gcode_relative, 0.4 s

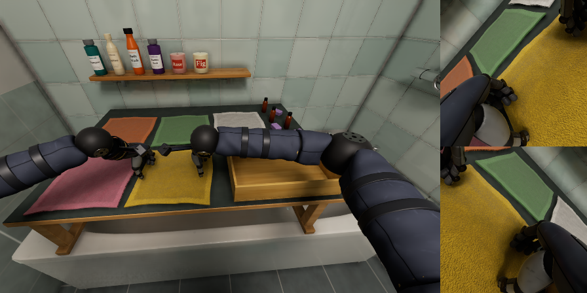R 561 49 30, 0 0 -100, 98 19 0, 52, tips 15 14 125, 21 80 125, 4 80 126, -12 81 122, -27 83 109. L 563 239 29, 0 0 -100, -97 23 0, 52, tips 15 -14 125, 21 -80 125, 4 -80 125, -12 -81 122, -27 -83 109. Base. Head -3 39. Camera 136 -4 465, 78 -4 -63, -5 -100 0

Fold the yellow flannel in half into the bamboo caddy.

T1 G91 G1 X0.3 Y0.0 Z-5.4 A0.0 B0.0 C0.0 S51.7
T2 G91 G1 X0.5 Y0.4 Z-4.4 A0.0 B0.0 C0.0 S51.9
